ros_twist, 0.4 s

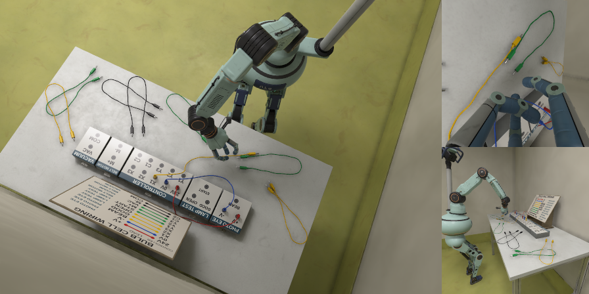R 430 -168 91, 23 59 -77, 82 31 48, 33, tips 0 28 102, 19 11 147, -20 11 147. Base. Camera 881 -323 1531, -31 8 -95, -9 99 11

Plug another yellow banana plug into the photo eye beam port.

twist: {linear: {x: -0.011, y: 0.066, z: -0.010}, angular: {x: -0.13, y: -0.29, z: 0.67}}
gripper: {position: 0.033}
thumb: {thumb_x: 0.000, thumb_y: 0.000, thumb_z: 0.000}
index: {index_x: 0.000, index_y: 0.000, index_z: 0.000}
middle: {middle_x: 0.000, middle_y: 0.000, middle_z: 0.000}
cmd_vel: {linear: {x: 0.000, y: 0.000}, angular: {z: 0.000}}
